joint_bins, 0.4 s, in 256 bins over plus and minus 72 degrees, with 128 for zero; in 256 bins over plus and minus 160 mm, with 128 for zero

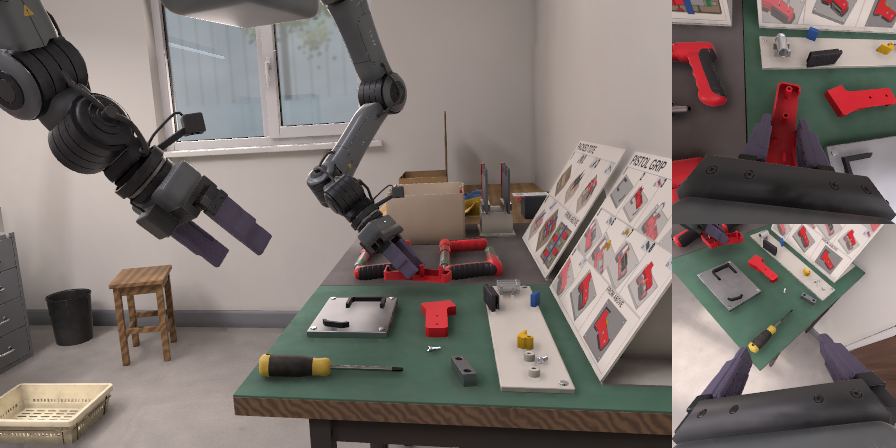R joints -25 92 -59 114 22 13 -164, 205 -363 208, 43 56 -71, 90 -34 28, 94. L joints 13 32 -111 87 68 -45 -126, 247 154 52, 70 -1 -71, -1 -100 0, 35. Torso joints 648. Base. Camera 638 -922 350, -46 87 -17, 89 45 -6

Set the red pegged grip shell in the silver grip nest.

128 128 128 128 128 128 128 255 139 135 117 146 120 134 113 79 128 128 128 128
